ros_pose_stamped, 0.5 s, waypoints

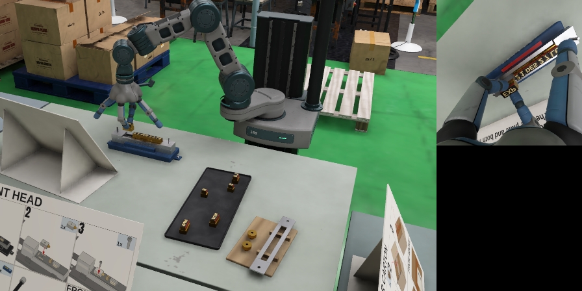R 385 -428 952, 0 -1 -100, 100 10 0, 10, tips 0 -15 157, 118 0 143, 0 14 157, -118 0 143. Base. Camera 1657 306 1703, -83 -26 -50, -32 95 4
pose: {position: {x: 0.3849, y: -0.4285, z: 0.9515}, orientation: {x: 0.671, y: 0.741, z: -0.001, w: 0.003}}
gripper: {position: 0.0098}
thumb: {thumb_x: 0.0000, thumb_y: -0.0147, thumb_z: 0.1571}
index: {index_x: 0.1180, index_y: 0.0000, index_z: 0.1434}
middle: {middle_x: 0.0000, middle_y: 0.0141, middle_z: 0.1569}
ring: {ring_x: -0.1176, ring_y: 0.0000, ring_z: 0.1427}
base: {forward: 0.0000, left: 0.0000, turn_left: 0.000}

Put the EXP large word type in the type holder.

pose: {position: {x: 0.3837, y: -0.4285, z: 0.9312}, orientation: {x: 0.668, y: 0.744, z: -0.001, w: 0.003}}
gripper: {position: 0.0000}
thumb: {thumb_x: 0.0000, thumb_y: -0.0034, thumb_z: 0.1511}
index: {index_x: 0.1189, index_y: 0.0000, index_z: 0.1427}
middle: {middle_x: 0.0000, middle_y: -0.0040, middle_z: 0.1468}
ring: {ring_x: -0.1182, ring_y: 0.0000, ring_z: 0.1421}
